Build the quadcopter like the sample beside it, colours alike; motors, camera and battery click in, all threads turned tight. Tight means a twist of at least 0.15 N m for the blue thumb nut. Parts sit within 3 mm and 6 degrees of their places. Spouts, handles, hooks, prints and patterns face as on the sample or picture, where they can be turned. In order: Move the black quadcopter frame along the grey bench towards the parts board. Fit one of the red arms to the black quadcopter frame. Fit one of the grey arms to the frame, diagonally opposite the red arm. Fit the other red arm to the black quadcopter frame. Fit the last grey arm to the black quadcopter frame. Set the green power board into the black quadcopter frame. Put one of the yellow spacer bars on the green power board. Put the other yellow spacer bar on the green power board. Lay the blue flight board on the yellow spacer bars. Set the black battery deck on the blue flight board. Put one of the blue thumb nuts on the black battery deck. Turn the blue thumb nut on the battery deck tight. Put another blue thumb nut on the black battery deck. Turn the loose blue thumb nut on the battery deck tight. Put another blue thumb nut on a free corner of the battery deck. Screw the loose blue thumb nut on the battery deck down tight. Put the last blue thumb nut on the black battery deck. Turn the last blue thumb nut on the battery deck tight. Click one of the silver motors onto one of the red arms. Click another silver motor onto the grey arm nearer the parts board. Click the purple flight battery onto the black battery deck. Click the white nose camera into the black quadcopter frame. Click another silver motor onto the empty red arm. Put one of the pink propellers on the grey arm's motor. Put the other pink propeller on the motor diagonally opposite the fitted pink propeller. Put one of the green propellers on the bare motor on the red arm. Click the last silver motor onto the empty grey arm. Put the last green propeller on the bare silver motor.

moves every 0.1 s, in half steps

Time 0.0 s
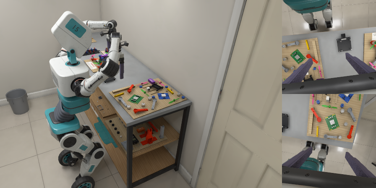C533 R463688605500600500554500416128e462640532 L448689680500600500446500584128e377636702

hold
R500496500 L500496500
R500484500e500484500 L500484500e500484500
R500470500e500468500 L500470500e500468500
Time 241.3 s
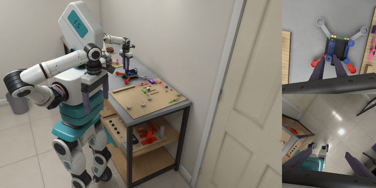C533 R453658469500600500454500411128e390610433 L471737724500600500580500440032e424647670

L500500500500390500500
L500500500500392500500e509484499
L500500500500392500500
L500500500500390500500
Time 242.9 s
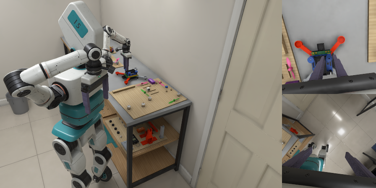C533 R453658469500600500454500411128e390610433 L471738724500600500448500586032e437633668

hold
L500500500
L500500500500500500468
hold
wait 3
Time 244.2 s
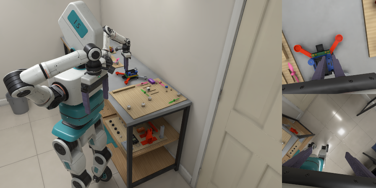C533 R453658469500600500454500411128e390610433 L471738724500600500466500594024e436634668

L500508500500596500500e475522505
L500508500500610500500e473526507
L500508500500612500500e475526505
L500508500500612500500e479524505
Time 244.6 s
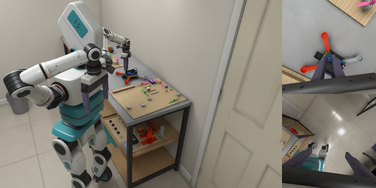C533 R453658469500600500454500411128e390610433 L471738723500600500544500590024e431638669

L500508500500612500500e482524505
L500508500500612500500e481524504
L500508500500612500500e483524504
L500508500500612500500e485524503
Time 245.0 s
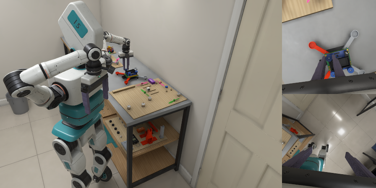C533 R453658469500600500454500411128e390610433 L471738723500600500592500538024e427643669

L500508500500612500500e485524503
L500508500500612500500e487522502
L500508500500612500500e489520502
L500508500500612500500e489522502
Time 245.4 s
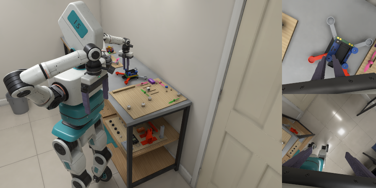C533 R453658469500600500454500411128e390610433 L471738723500600500591500458024e424647670

L501508502500612500500e488522501
L501508502500612500500
L501508502500612500500
L501508502500612500500
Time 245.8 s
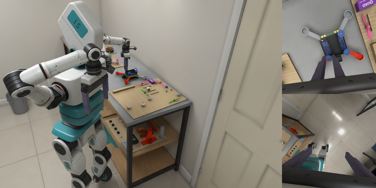C533 R453658469500600500454500411128e390610433 L471738724500600500530500405024e422650670

L501508502500612500500
L501508502500610500500e493520500
L501508502500610500500e493520500
L501508502500612500500e492518498
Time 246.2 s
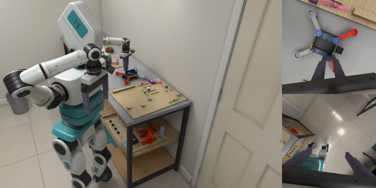C533 R453658469500600500454500411128e390610433 L471738724500600500442500419024e421654670

L501508502500612500500e494514499
L500508500500612500500e494512499
L500508500500612500500e494512499
L500508500500612500500e494512499
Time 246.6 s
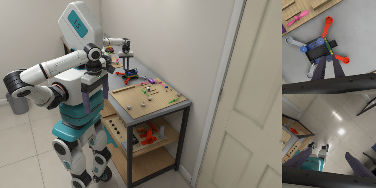C533 R453658469500600500454500411128e390610433 L471738724500600500402500478024e421656670

L500506500500606500500e494514499
L500504500500582500500
L500500500500554500500
L500500500500528500500
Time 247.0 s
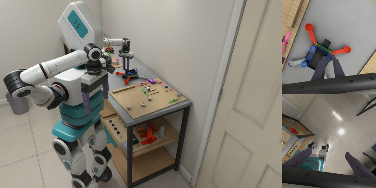C533 R453658469500600500454500411128e390610433 L471738724500600500409500540024e420657670

hold
hold
L500500500500500500510
L500500500500500500508
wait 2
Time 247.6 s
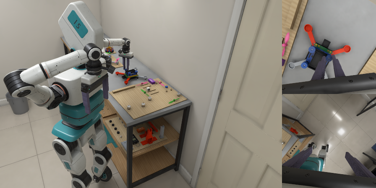C533 R453658469500600500454500411128e390610433 L471738724500600500409500542030e420658670

hold
hold
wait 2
L500498500500454500500
L500498500500408500500
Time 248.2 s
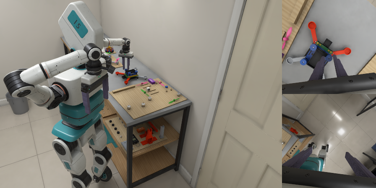C533 R453658469500600500454500411128e390610433 L471737724500600500402500520032e420657670

L500498500500392500500e503492501
L500500500500392500500
L500500500500390500500
L500500500500390500500e502492499
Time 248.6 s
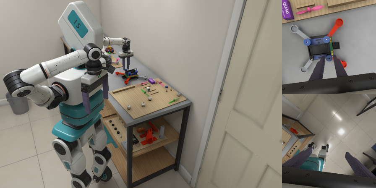C533 R453658469500600500454500411128e390610433 L471737724500600500413500450032e421654670

L500500500500390500500
L500500500500390500500
L500500500502392499500
L500500500502392499500e499490498
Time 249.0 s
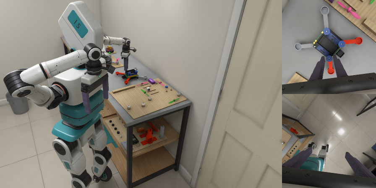C533 R453658469500600500454500411128e390610433 L471737724500600500487500401032e422652670

L499500498499390498500
L500500500499390498500
L500500500500392500500
L500500500500392500500e507486500
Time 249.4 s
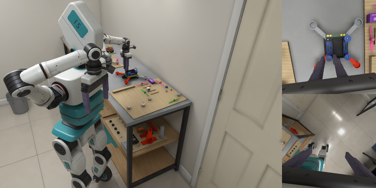C533 R453658469500600500454500411128e390610433 L471737724500600500564500423032e423649670

L500500500500390500500
L500500500500390500500
L500500500500392500500e510486500
L502500499500392500500
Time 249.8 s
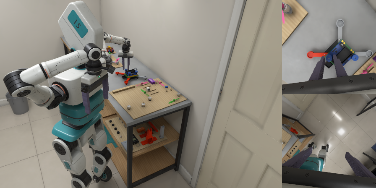C533 R453658469500600500454500411128e390610433 L471737724500600500600500495032e425645670

L500500500500390500500
L500500500500390500500
L500500500500392500500e513484498
L500500500500392500500
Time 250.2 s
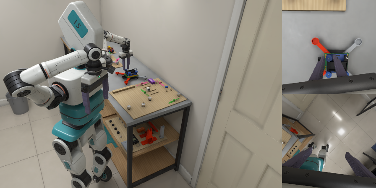C533 R453658469500600500454500411128e390610433 L471737724500600500572500570032e428641669

L500500500500390500500
L500500500500390500500
L502500499499392498500e518484497
L500500500499392498500
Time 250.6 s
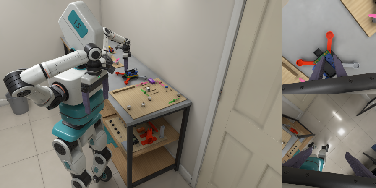C533 R453658469500600500454500411128e390610433 L471737724501600500498500600032e432637668

L500500500500392500500
L500502500498398501500
L499502498498436501500
L500500500500478500500
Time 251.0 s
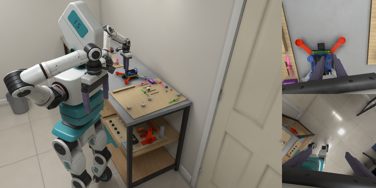C533 R453658469500600500454500411128e390610433 L471738724500600500442500582032e438633668

hold
hold
L500500500500500500468
hold
hold
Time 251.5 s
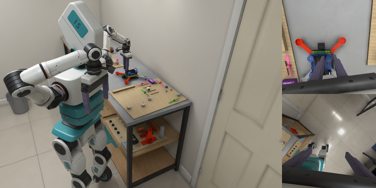C533 R453658469500600500454500411128e390610433 L471738724500600500442500581027e438633668

hold
hold
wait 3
L500504500500518500500
L500508500500538500500
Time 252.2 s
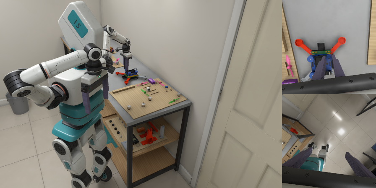C533 R453658469500600500454500411128e390610433 L471738724500600500446500584024e438633668

L500508500500570500500
L500508500500598500500
L500508500500610500500e470524506
L500508500500612500500e470528506
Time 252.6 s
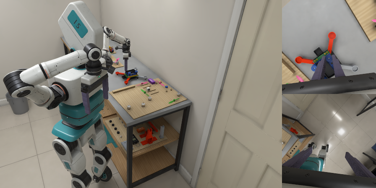C533 R453658469500600500454500411128e390610433 L471738724500600500497500600024e433636669

L500508500500612500500e475526505
L500508500500612500500e479524505
L500508500500612500500e481524504
L500508500500614500500e480524502
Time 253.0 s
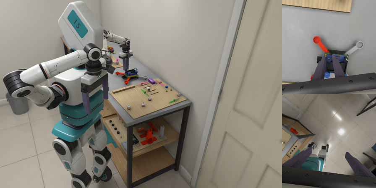C533 R453658469500600500454500411128e390610433 L471738723500600500579500562024e428641669

L501508502500614500500
L501508502500612500500
L501508502500612500500
L501508502500614500500
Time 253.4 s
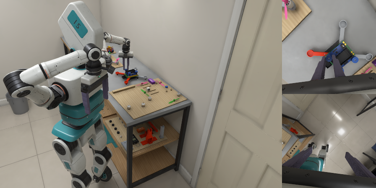C533 R453658469500600500454500411128e390610433 L471738723500600500598500483024e426645670

L501508502500614500500e485528503
L501508502500612500500
L501508502500612500500
L501508502500612500500
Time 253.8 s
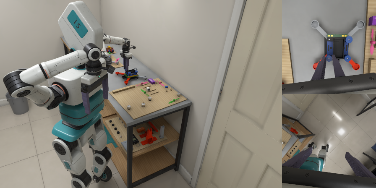C533 R453658469500600500454500411128e390610433 L471738723500600500561500421024e423649670

L501508502500612500500
L501508502500614500500e491524501
L501508502500614500500
L501508502500612500500
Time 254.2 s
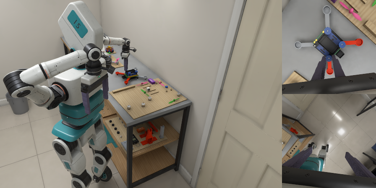C533 R453658469500600500454500411128e390610433 L471738724500600500482500402024e422653670

L501508502500612500500
L501508502500612500500
L500508500500612500500e492516498
L500508500500612500500e493520500
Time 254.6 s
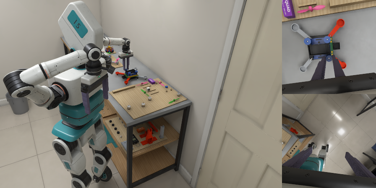C533 R453658469500600500454500411128e390610433 L471738724500600500410500456024e421655670

L500508500500614500500e496516501
L500508500500608500500e498512501
L500504500500582500500e498510501
L500502500500554500500
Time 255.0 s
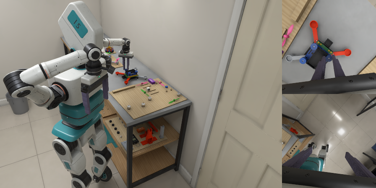C533 R453658469500600500454500411128e390610433 L471738724500600500404500528024e420657670

L500500500500528500500
hold
hold
L500500500500500500510
L500500500500500500508
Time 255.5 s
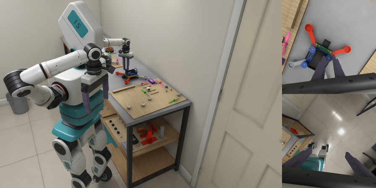C533 R453658469500600500454500411128e390610433 L471738724500600500408500540024e420657670

hold
hold
hold
hold
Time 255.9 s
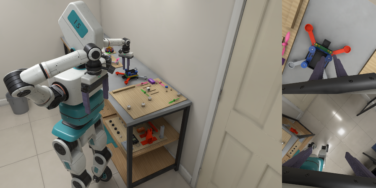C533 R453658469500600500454500411128e390610433 L471738724500600500408500540032e420657670

hold
hold
L500500500500454500500
L500498500500408500500
L500498500500392500500
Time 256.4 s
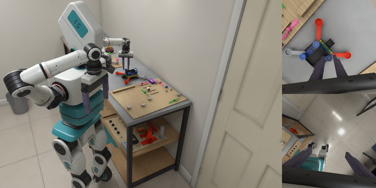C533 R453658469500600500454500411128e390610433 L471738724500600500400500507032e420656670

L500500500500392500500e503494501
L500500500500392500500
L500500500500390500500
L500500500500390500500
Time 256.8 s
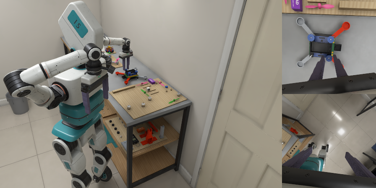C533 R453658469500600500454500411128e390610433 L471738724500600500434500425032e421654670

L500500500500390500500e502492499
L500500500500392500500
L500500500500392500500
L500500500500390500500
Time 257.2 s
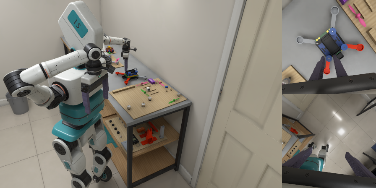C533 R453658469500600500454500411128e390609433 L471738724500600500510500400032e422651670

L500500500502390499500e502488499
L500500500502392499500
L500500500500392500500
L500500500500390500500
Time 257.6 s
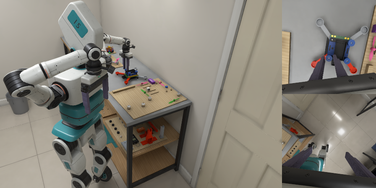C533 R453658469500600500454500411128e390610433 L471738724500600500580500439032e424648670

L500500500500390500500e509486499
L500500500500392500500
L500500500500392500500
L500500500500390500500
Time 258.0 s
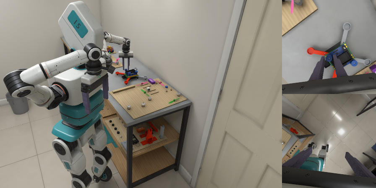C533 R453658469500600500454500411128e390610433 L471738724500600500600500507032e426644670

L500500500500390500500e511484498
L500500500500392500500
L500500500500392500500
L500500500500390500500
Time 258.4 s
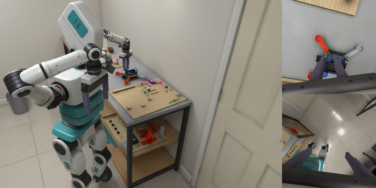C533 R453658469500600500454500411128e390610433 L471738724500600500554500584032e430639669

L502500499500390500500e519482496
L500500500500392500500
L500500500500392500500
L500500500500390500500
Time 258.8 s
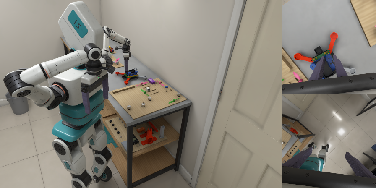C533 R453658469500600500454500411128e390610433 L471737724500600500475500597032e435635668

L502502499500398500500
L500502500500438500500
L500502500499478498500
hold
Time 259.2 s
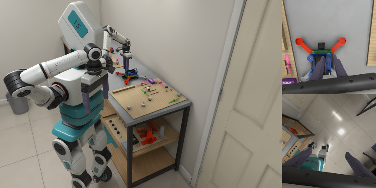C533 R453658469500600500454500411128e390610433 L471738724500600500440500580032e439632667

hold
L500498500500502500468
hold
hold
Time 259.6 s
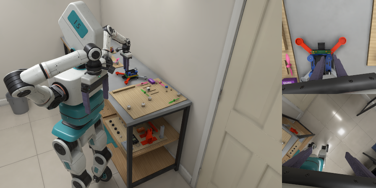C533 R453658469500600500454500411128e390610433 L471738724501600500441500581032e439632667

hold
hold
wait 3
L500504500500516500500
L500508500500538500500
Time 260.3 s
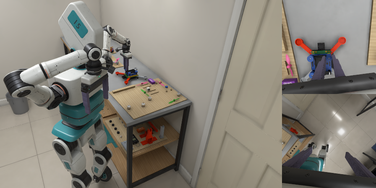C533 R453658469500600500454500411128e390610433 L471738724500600500445500583024e438633667

L500508500500568500500
L500508500500596500500
L500508500500610500500e470522506
L500508500500612500500e470526506
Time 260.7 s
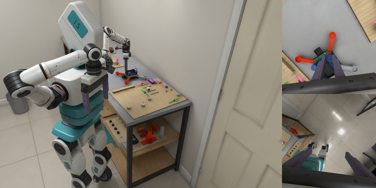C533 R453658469500600500454500411128e390610433 L471738723500600500505500600024e434636668

L500508500500612500500e473524504
L500508500502614499500e476524504
L500508500502614499500e479522505
L500508500502612499500e478522503
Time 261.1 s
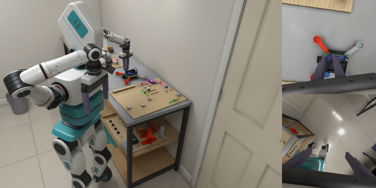C533 R453658469500600500454500411128e390610433 L471738723500600500578500563024e429640669

L500508500500612500500e481524504
L500508500500614500500e482524503
L498508501500614500500e481524501
L498508501500612500500
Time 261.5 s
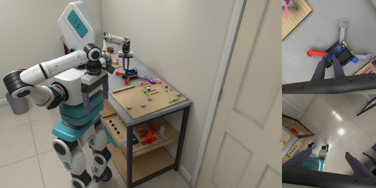C533 R453658469500600500454500411128e390610433 L471738723500600500599500484024e426645670

L500508500500612500500
L500508500500612500500
L501508502500612500500
L501508502500614500500e489526502
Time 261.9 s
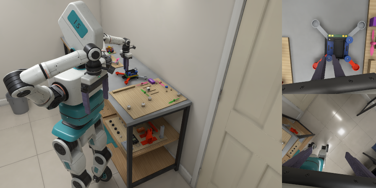C533 R453658469500600500454500411128e390610433 L471738723500600500555500416024e424648670

L501508502500614500500
L501508502500612500500
L501508502500612500500
L500508500500612500500
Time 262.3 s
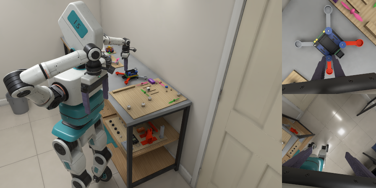C533 R453658469500600500454500411128e390610433 L471738724500600500475500403024e422652670

L500508500500612500500e491522501
L500508500500614500500
L500508500500614500500
L500508500500612500500
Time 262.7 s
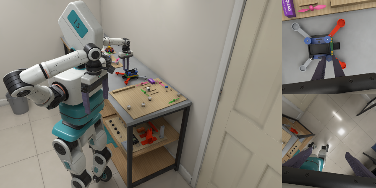C533 R453658469500600500454500411128e390609433 L471738724500600500411500454024e421655670

L500508500500612500500
L500508500500608500500e496518501
L500506500500582500500
L500502500500554500500
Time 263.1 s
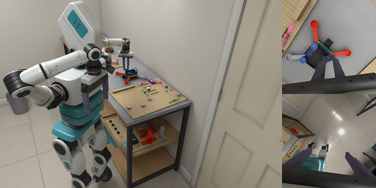C533 R453658469500600500454500411128e390610433 L471738724500600500403500526024e420657670

L500502500500528500500
hold
hold
L500502500500500500510
L500502500500500500508
